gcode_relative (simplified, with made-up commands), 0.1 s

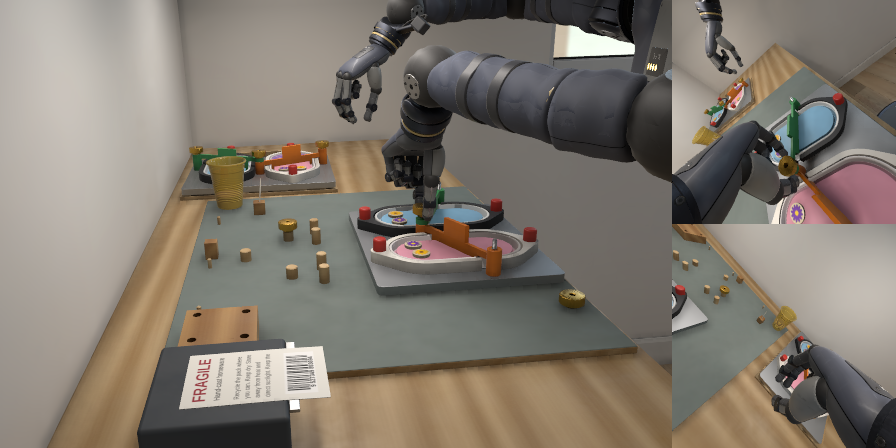R 519 -369 146, 1 0 -100, 97 26 1, 18, tips 15 31 124, 23 64 125, 6 63 125, -10 41 66, -21 39 60. L 479 8 76, 0 1 -100, -2 100 1, 18, tips 17 -23 124, 16 -69 125, 6 -45 63, -10 -43 56, -22 -42 51. Base. Camera 682 869 360, -8 -94 -33, -99 10 -3

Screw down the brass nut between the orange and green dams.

T1 G91 G1 X0.0 Y0.0 Z0.0 A0.0 B0.0 C0.0 S17.7
T2 G91 G1 X-0.4 Y-0.1 Z-0.2 A0.1 B0.0 C9.6 S18.2
T2 M100 (index) -0.1 -1.1 0.0
T2 M100 (middle) 0.0 -0.3 1.8
T2 M100 (ring) 0.0 0.6 2.2
T2 M100 (little) 0.0 0.1 1.6
